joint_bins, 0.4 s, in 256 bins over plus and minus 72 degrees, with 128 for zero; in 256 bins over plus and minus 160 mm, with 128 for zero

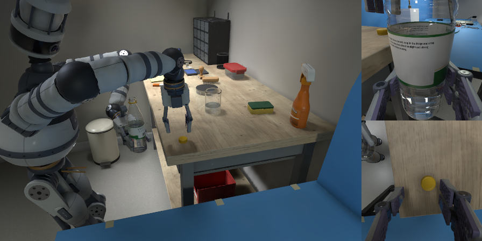R joints 139 41 58 87 121 80 -48, 453 -225 965, 6 11 -99, 99 -9 5, 56. L joints 112 13 44 128 -37 54 131, 319 -130 872, 39 -90 -20, -92 -40 -1, 59. Torso joints 429. Camera 317 -929 1352, 18 87 -45, 98 -22 -3

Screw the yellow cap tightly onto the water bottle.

122 118 127 117 128 134 120 119 121 127 126 124 124 130 127 106 128
